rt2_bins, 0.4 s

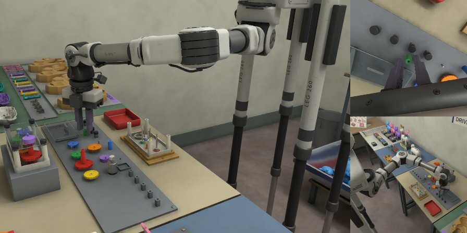R 761 -156 30, 0 -1 -100, -64 77 -1, 22. Base. Camera 1036 792 457, -50 -78 -38, -85 53 3

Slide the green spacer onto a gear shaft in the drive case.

0 128 128 126 128 128 128 205 128 128 128
